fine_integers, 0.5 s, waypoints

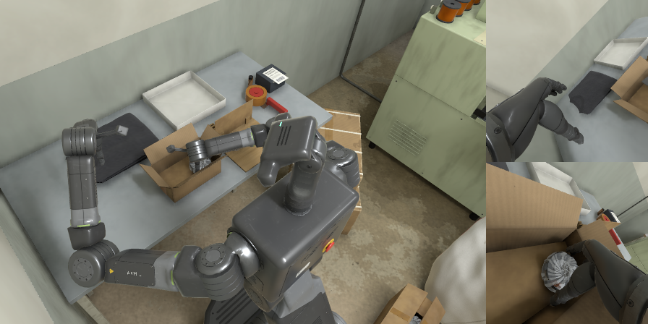R 538 -117 873, 0 0 -100, 66 -75 0, 96, tips 16 -12 123, 24 104 125, 6 106 125, -10 40 66, -21 39 59. L 573 232 1207, 18 -9 -98, -92 34 -20, 96, tips 15 12 123, 21 -106 124, 4 -106 125, -13 -107 122, -28 -104 102. Base. Camera -232 426 2049, 44 -45 -78, -68 -74 5
53757,-11701,87279,29387,11085,-47,9600,1568,-1243,12296,2405,10424,12484,627,10585,12544,-1010,4047,6619,-2116,3935,5923,57281,23181,120703,-17341,24881,-2731,9600,1505,1202,12308,2110,-10567,12423,401,-10620,12530,-1254,-10690,12154,-2814,-10437,10222,0,0,0

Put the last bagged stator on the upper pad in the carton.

53873,-12553,96401,29414,11022,-17,9596,1560,-1245,12326,2417,10490,12481,620,10539,12541,-1016,4069,6639,-2077,3939,5922,57278,23200,120703,-17342,24880,-2732,9600,1505,1200,12308,2110,-10567,12423,401,-10620,12530,-1254,-10690,12154,-2814,-10437,10222,-3,-16,-1
